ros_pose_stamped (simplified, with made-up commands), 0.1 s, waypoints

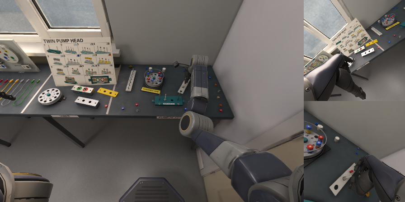R 720 -216 79, 1 0 -100, 99 -14 1, 8, tips 18 31 107, 18 64 108, 6 44 74, -10 40 66, -21 39 60. L 317 470 311, 0 0 -100, -100 0 0, 72, tips 15 12 123, 15 -106 124, 6 -44 75, -10 -40 66, -21 -39 60. Base. Head 0 52. Camera 109 2 635, 61 0 -79, 0 -100 0
right_pose: {position: {x: 0.7204, y: -0.2163, z: 0.0790}, orientation: {x: 0.756, y: 0.655, z: 0.003, w: 0.002}}
right_gripper: {position: 0.0077}
right_thumb: {thumb_x: 0.0177, thumb_y: 0.0309, thumb_z: 0.1066}
right_index: {index_x: 0.0181, index_y: 0.0636, index_z: 0.1082}
right_middle: {middle_x: 0.0064, middle_y: 0.0436, middle_z: 0.0740}
right_ring: {ring_x: -0.0096, ring_y: 0.0405, ring_z: 0.0656}
right_little: {little_x: -0.0210, little_y: 0.0392, little_z: 0.0598}
left_pose: {position: {x: 0.3167, y: 0.4702, z: 0.3107}, orientation: {x: 0.707, y: -0.707, z: 0.000, w: 0.002}}
left_gripper: {position: 0.0719}
left_thumb: {thumb_x: 0.0151, thumb_y: 0.0123, thumb_z: 0.1230}
left_index: {index_x: 0.0154, index_y: -0.1056, index_z: 0.1238}
left_middle: {middle_x: 0.0060, middle_y: -0.0437, middle_z: 0.0746}
left_ring: {ring_x: -0.0101, ring_y: -0.0402, ring_z: 0.0665}
left_little: {little_x: -0.0213, little_y: -0.0391, little_z: 0.0600}
base: {forward: 0.0000, left: 0.0000, turn_left: 0.000}
head: {pan: 0.001, tilt: 0.907}

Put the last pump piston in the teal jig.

right_pose: {position: {x: 0.7194, y: -0.2163, z: 0.0644}, orientation: {x: 0.760, y: 0.650, z: 0.002, w: 0.004}}
right_gripper: {position: 0.0073}
right_thumb: {thumb_x: 0.0178, thumb_y: 0.0306, thumb_z: 0.1066}
right_index: {index_x: 0.0181, index_y: 0.0637, index_z: 0.1081}
right_middle: {middle_x: 0.0064, middle_y: 0.0435, middle_z: 0.0734}
right_little: {little_x: -0.0208, little_y: 0.0391, little_z: 0.0600}
left_pose: {position: {x: 0.3170, y: 0.4705, z: 0.3108}, orientation: {x: 0.707, y: -0.707, z: 0.000, w: 0.001}}
left_gripper: {position: 0.0707}
left_thumb: {thumb_x: 0.0150, thumb_y: 0.0120, thumb_z: 0.1231}
left_index: {index_x: 0.0157, index_y: -0.1057, index_z: 0.1242}
left_middle: {middle_x: 0.0059, middle_y: -0.0429, middle_z: 0.0751}
left_ring: {ring_x: -0.0102, ring_y: -0.0402, ring_z: 0.0667}
left_little: {little_x: -0.0211, little_y: -0.0392, little_z: 0.0601}
base: {forward: 0.0002, left: 0.0002, turn_left: 0.000}
head: {pan: 0.011, tilt: 0.907}
